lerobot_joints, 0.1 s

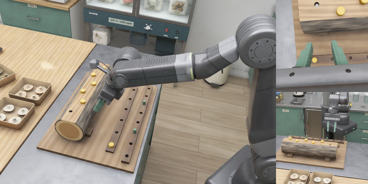R joints 51 32 78 -1 46 2, 382 -512 190, 25 -33 -91, -80 -61 0, 38. Torso joints 451. Camera 773 69 838, -54 -55 -64, -76 65 9
{"j1.pos": 51.3, "j2.pos": 32.0, "j3.pos": 77.7, "j4.pos": -1.0, "j5.pos": 46.0, "j6.pos": 2.0, "grip.pos": 35, "t1.pos": 450.7}

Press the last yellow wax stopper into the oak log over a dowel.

{"j1.pos": 49.6, "j2.pos": 31.6, "j3.pos": 86.2, "j4.pos": -1.4, "j5.pos": 38.0, "j6.pos": 2.6, "grip.pos": 35, "t1.pos": 450.7}
